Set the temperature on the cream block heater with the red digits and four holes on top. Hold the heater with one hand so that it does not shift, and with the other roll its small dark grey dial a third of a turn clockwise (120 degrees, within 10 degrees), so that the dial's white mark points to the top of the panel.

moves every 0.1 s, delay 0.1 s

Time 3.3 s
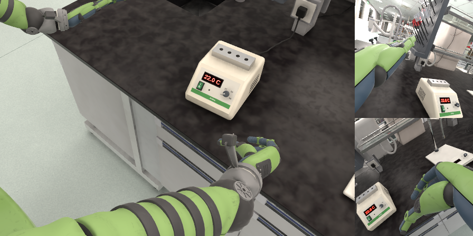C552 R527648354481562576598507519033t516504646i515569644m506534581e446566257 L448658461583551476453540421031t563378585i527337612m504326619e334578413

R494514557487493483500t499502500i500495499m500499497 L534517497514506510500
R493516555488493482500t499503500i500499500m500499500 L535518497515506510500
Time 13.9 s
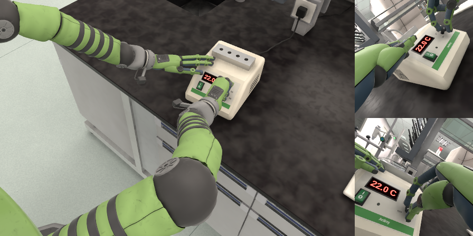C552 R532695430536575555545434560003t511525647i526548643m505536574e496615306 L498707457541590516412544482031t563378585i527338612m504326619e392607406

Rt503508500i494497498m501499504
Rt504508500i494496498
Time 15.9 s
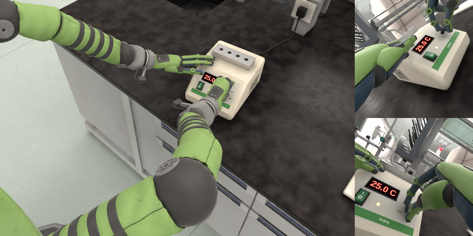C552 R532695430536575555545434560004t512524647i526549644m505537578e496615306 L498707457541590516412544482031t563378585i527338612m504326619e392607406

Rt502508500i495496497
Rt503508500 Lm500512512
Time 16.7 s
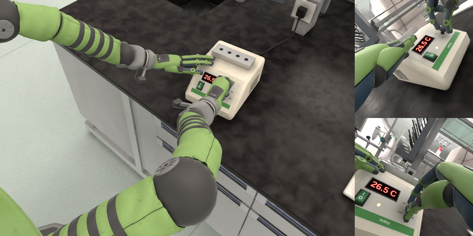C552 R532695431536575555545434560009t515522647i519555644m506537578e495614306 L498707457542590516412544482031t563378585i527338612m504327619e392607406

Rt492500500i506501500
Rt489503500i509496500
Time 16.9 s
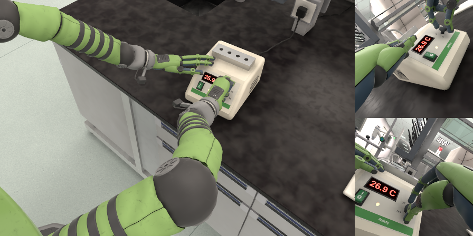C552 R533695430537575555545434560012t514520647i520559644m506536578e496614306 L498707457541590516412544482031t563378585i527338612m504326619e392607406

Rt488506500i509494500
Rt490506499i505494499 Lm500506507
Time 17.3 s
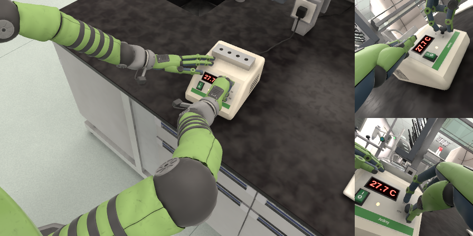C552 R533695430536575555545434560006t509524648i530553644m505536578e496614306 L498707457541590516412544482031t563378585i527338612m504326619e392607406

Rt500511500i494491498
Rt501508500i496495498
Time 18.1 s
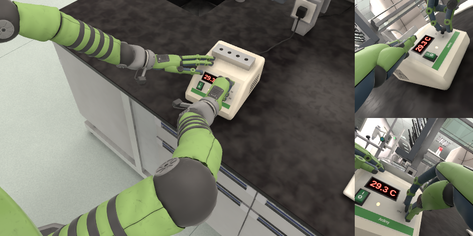C552 R532695430536575555545434560004t512525648i526549644m505537578e496614306 L498707457541590516412544482031t563378585i527338612m504326619e392607406

Ri497495498
hold
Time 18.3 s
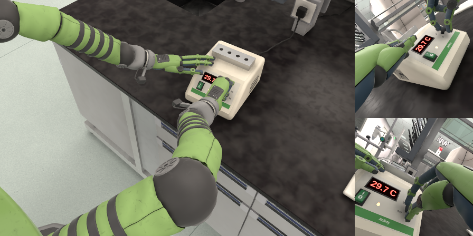C552 R532695430536575555545434560004t512524648i525550644m505537578e496614306 L498707457541590516412544482031t563378585i527338612m504326619e392607406

Rt497508499i499496498
Rt494503499i502501499 Li500510511
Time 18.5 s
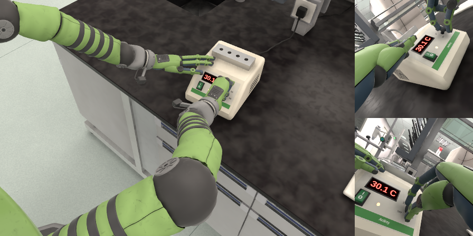C552 R532695430536575555545434560004t513524648i524551644m506537578e496614306 L498707457541590516412544482031t563378585i527338612m504326619e392607406

Rt491499499i504505500
Rt492498499i502505500
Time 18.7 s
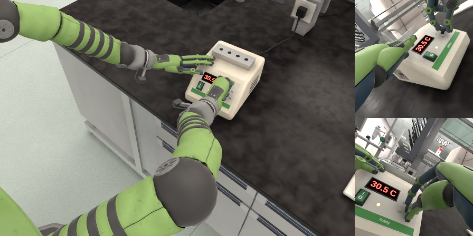C552 R532695430536575555545434560005t512524647i525551644m506537578e496614306 L498707457541590516412544482031t563378585i527337612m504326619e392607406

Rt497497499i498506500 Li500510510
Rt502497499i493505500 Li500509510m500507507
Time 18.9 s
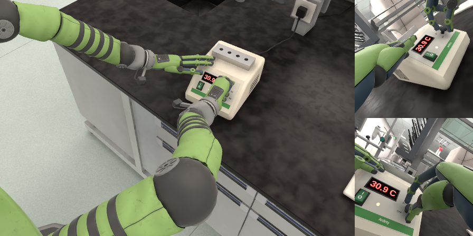C552 R533695430537575555545434560008t510522647i527555644m505537578e496614306 L498707457541590516412544482031t563378585i527337612m504326619e392607406

Rt505497499i490504500
Rt499500500i501500500m499500500 L496510498
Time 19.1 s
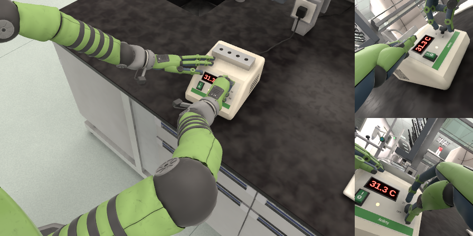C552 R533695430537575555545434560012t512520647i524558643m505537578e496614306 L498707457541590516412544482031t563378585i527337612m504326619e392607406

Rt499501500i499501500m500499501 Li499511511
Rt500501500i497502500m501499501 Li499512512
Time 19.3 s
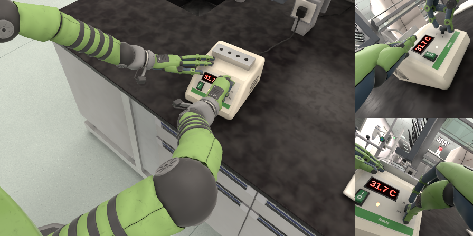C552 R533695430537575555545434560014t515519647i519559644m506536578e496614306 L498707457541590516412544482031t563378585i527337612m504326618e392607406

Ri493502500
R498497498t501495500i496507500m501499501 L496507499i499510510m500507508
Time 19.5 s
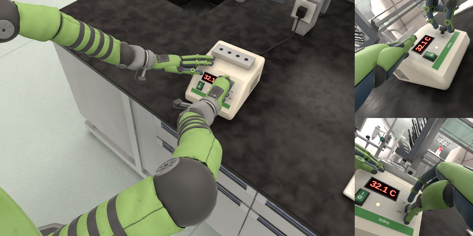C552 R533695430537575555545434560014t514520647i520560644m505536578e496614306 L498707457542590516412544482031t563378585i527337612m504326618e392607406

R496492494t499489499i498512500 L495500499i500509509
R492484489t499484499i500516500m500499501 L493489498
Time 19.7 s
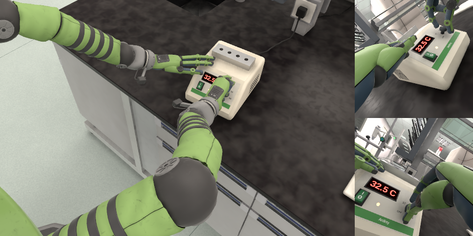C552 R532695430536575555545434560015t516519647i516562644m506536579e495614306 L498707457542590516412544482031t563378585i527338612m504326619e392607406

R488476483t499482498i500517500m500499501 L488477497i500509508
R484468477t499485498i500513500m500499501 L482465495m500504504
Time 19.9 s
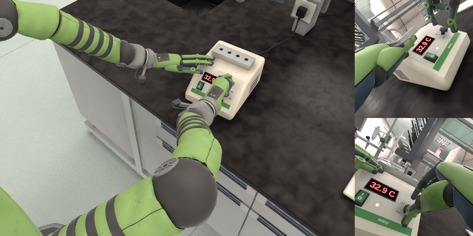C552 R532693429536575555545434560028t516511646i515572644m506535579e495612305 L498706457540590516411542482029t563378585i527340615m504328621e391605406

R481462473i500508500m500499501 L474456494i499505504m500500499
R480460471 L468455492i500495495m500495494e465463495
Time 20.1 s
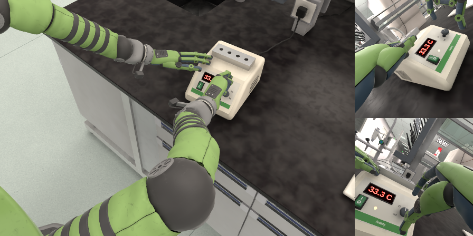C552 R529688425537575555545434560044t515500645i515582644m506534580e493607301 L495701457538591515410540481023t563378585i527347621m504333626e387601407

R481462472 L463461491i500493493m500494494
R483467475 L465469491i500493493
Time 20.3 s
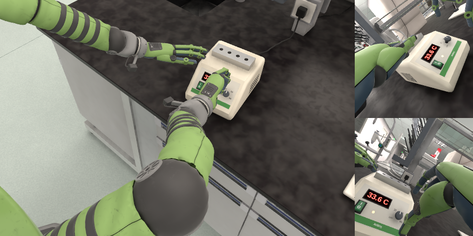C552 R526681420537575555545434560048t515496644i515585644m506534580e489600296 L489693456537592515410539481024t563378585i527347621m504331623e381594406

R486473480 L470477493i500495496m500498498
R489480486 L477484495i500497497
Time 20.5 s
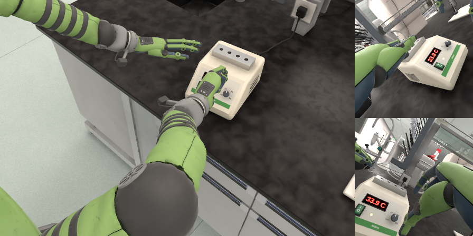C552 R523675415537575555545434560049t515496644i515585644m506534580e486594292 L483687454537592515410539481029t563378585i527341615m504326619e375588404

R494489492
R497495497 L494497498
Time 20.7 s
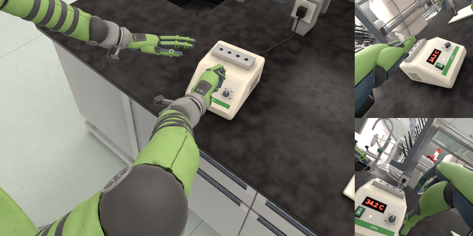C552 R521671413537575555545434560049t515496644i515585644m506534580e483590289 L479683453537592515410539481031t563378585i527338613m504326619e370584403

Re503502499
hold
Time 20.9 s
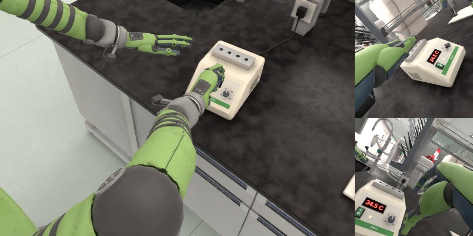C552 R520670412537575555545434560049t515496644i515585644m506534580e482589288 L477683453537592515410539481031t563378585i527338612m504326619e369584403

hold
hold
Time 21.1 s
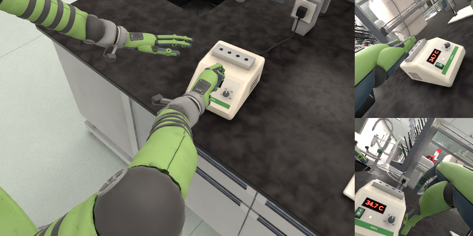C552 R520670412536575555545434560049t515496644i515585644m506534580e482589288 L477683453536592515410539481031t563378585i527338612m504326619e369583403

hold
hold
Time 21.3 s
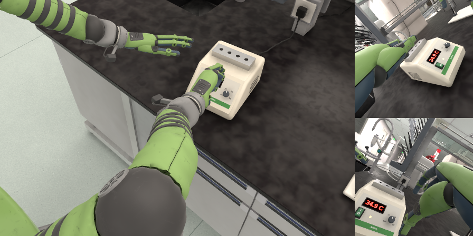C552 R520670412536575555545434560049t515496644i515585644m506534580e483589288 L477683453536592515410539481031t563378585i527338612m504326619e369583403

hold
hold
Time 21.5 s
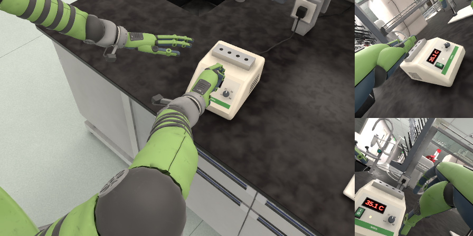C552 R520670412536575555545434560049t515496644i515585644m506534580e483589288 L477683453536592515410539481031t563378585i527338612m504326619e369583403

hold
hold
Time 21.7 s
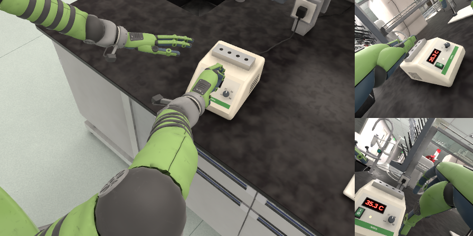C552 R520670412536575555545434560049t515496644i515585644m506534580e483589288 L477683453536592515410539481031t563378585i527338612m504326619e369583403

hold
hold
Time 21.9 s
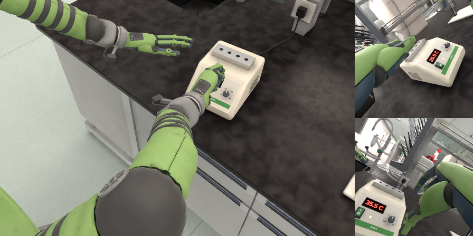C552 R520670412536575555545434560049t515496644i515585644m506534580e483589288 L477683453536592515410539481031t563378585i527338612m504326619e369583403

hold
hold
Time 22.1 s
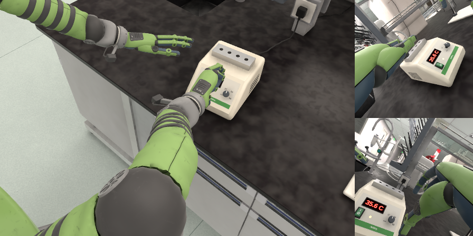C552 R520670412536575555545434560049t515496644i515585644m506534580e483589288 L477683453536592515410539481031t563378585i527338612m504326619e369583403

hold
hold
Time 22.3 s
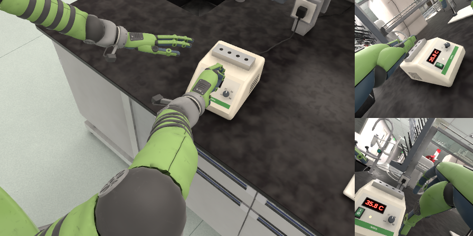C552 R520670412536575555545434560049t515496644i515585644m506534580e483589288 L477683453536592515410539481031t563378585i527338612m504326619e369583403

hold
